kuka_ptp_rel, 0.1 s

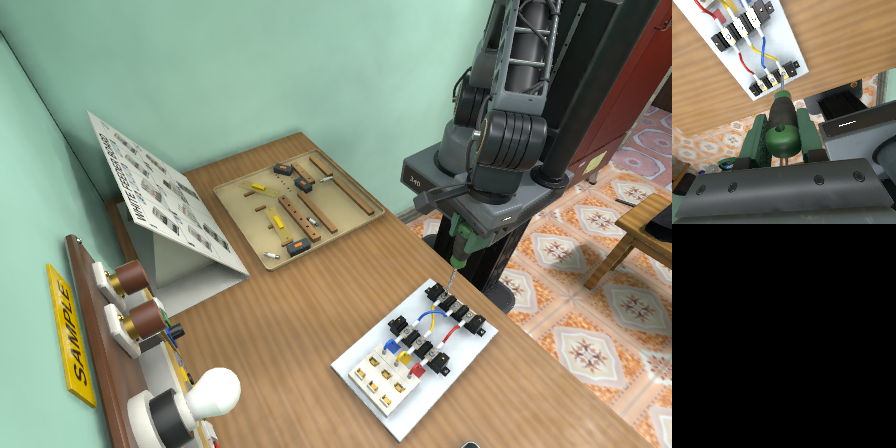R joints -38 9 115 -2 56 51, 367 235 1019, 2 -2 -100, -21 -98 1, 31. Torso joints 498. Base. Camera 796 447 1484, -41 -56 -72, -81 58 0

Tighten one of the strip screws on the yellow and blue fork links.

PTP_REL {A1 0.13, A2 -0.18, A3 0.20, A4 0.18, A5 -0.33, A6 -13.06}
GRIP(21.7)
